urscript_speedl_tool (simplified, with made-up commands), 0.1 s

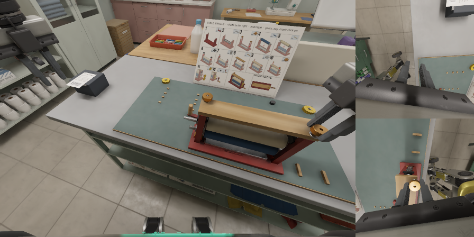R 308 225 159, 0 100 0, -1 0 -100, 27. L -331 190 302, 0 100 0, 57 0 82, 26. Base. Head 0 50. Camera 1309, 0 77 64, 100 0 0

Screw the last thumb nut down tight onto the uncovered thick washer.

right: speedl(in_tool([0.000, 0.000, 0.000, 0.00, -0.01, 2.22]), a=5)
right: rq_move(254)
left: speedl(in_tool([0.000, 0.000, 0.000, 0.00, 0.00, 0.00]), a=5)
left: rq_move(194)
set_base([0.000, 0.000, 0.00])
set_head([0.00, 0.00])
